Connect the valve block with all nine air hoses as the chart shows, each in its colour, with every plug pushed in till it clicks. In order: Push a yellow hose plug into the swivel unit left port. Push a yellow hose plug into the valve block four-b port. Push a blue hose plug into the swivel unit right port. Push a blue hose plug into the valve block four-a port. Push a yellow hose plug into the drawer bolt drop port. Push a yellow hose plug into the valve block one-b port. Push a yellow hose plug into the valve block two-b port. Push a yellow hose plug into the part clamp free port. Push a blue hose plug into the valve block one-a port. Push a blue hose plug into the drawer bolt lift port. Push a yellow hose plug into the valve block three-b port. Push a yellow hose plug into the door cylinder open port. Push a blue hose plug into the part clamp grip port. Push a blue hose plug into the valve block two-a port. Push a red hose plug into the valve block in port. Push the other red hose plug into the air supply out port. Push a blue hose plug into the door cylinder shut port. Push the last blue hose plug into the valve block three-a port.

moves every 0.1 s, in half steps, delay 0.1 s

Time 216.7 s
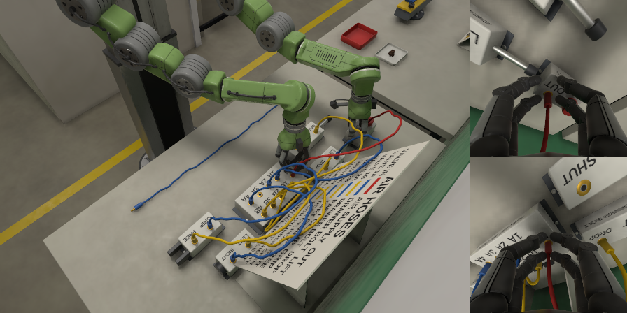C556 R543713387506597476598499521003t519490647i518510646m482510646r482489646e467657428 L602716427519598497516500599023t518520647i518481647m482480646r482519646e530655476

Rt500491500i500509500m500511500r500490500
Rm500511500r500490500
Rm500505500r500495500
Rm500501500r500499500 Lt500500499
Rm500498500 Lt500499499
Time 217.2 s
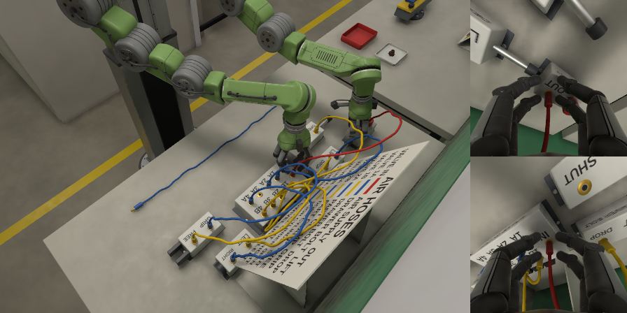C556 R542712387505597478598500521022t519481647i518519646m482521646r482480647e467657428 L603716426519598497516500599023t519520647i518481647m482480646r482519646e530655476

hold
hold
R496486502 L496488502
R494474504 L494474502
R488462507500494502500 L488462503502504502500
R479460511502486504500 L480458509508510504500
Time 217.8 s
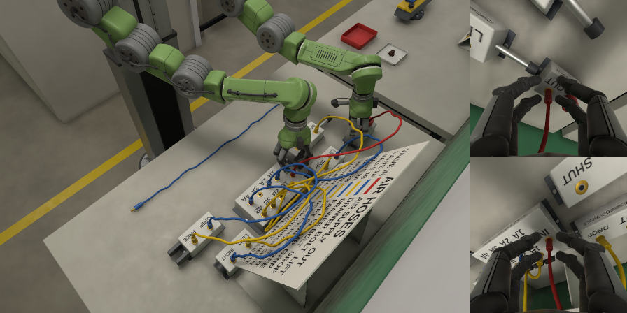C556 R542709387505597478598500522022t519481647i518519646m482519646r482480647e467657428 L602714426518598497517500599022t519519646i518481647m482480646r482519646e530655477

R472464509504476508500 L477462511514518509500
R466474504503468512500 L479472511519526513500
R462480502505464514500 L481478511523530515500
R458482502507464516500t500501500i500499500m500499500r500502500 L481480513523530513500
R452484500509464516500t500504499i500496499m500495499r500505499 L477482517523528513500
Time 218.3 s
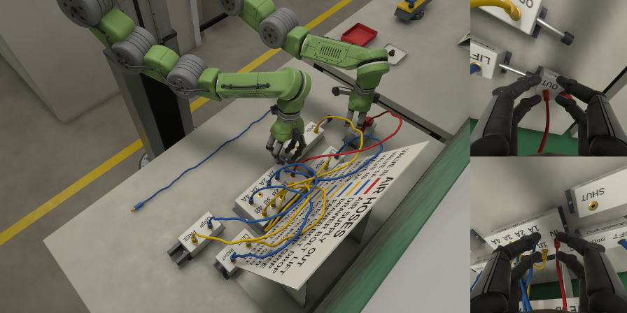C556 R535701389502598482589507545022t519481647i518519646m482519646r482480647e464657428 L598707429510599509536488592022t519519646i518481647m482480646r482519646e531649474

R444486497509466518500t500501500i500499500m500499500r500502500e482482493 L475480519525528511500t500499500i500501500m500502500r500499500e507472488
R436488495509466520500 L471482523528528509500t500497499i500506498m500506498r500494498
R430488493509466520500i500501501 L467484522526530509500t500499500i500501500m500501500r500499500
R422490490509466520500 L465486526526530509500t500496499i500508498m500507498r500493498
R417492486509466520500 L463486530526528507500t500501501i500498501m500498501r500502501
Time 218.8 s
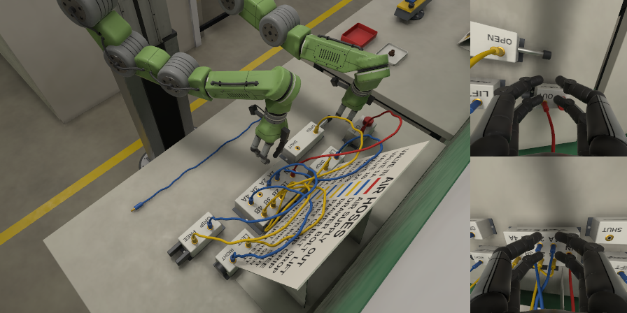C556 R520698388491599489569514571020t519482647i518518646m482518646r482483646e458654427 L592703435506596528560474576017t519517646i518484646m482483646r482517646e531644470

R411496484509466522500 L460488534528528507500
R407496482509468524500 L458490538528530507500
R401498479509468526500 L456492542528530507500
R397500475509468526500 L454494546526530505500
R393502473509470526500 L452494548526530505500
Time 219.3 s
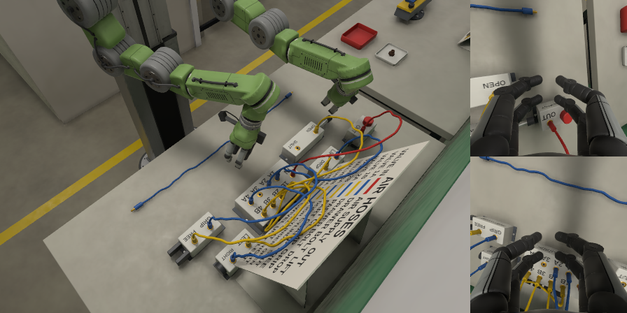C556 R497697384476597491542519589020t519482647i518518647m482518646r482483646e447649428 L583700444511588547579464550019t519518647i518482647m482482646r482518646e523647470

R391504473509470526500 L452496550526530507500
R389506471507470528500 L451498554528530507500
R391508469507470528500e462506504 L451502554526530509500
R391508467507470528500 L451504556526530509500
R393510467505472528500e464526506 L453504556526530509500
